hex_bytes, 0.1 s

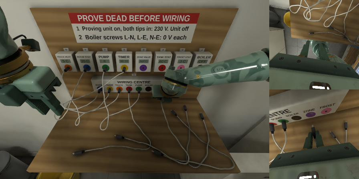R 126 379 407, -1 84 54, 100 0 2, 12. L -214 225 196, 3 99 13, 100 -2 -9, 30. Base. Head 0 39. Camera 592, 0 63 78, 100 0 0

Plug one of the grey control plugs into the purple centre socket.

81B7FB80E800800800FF9800800800800800800B92800800800800800
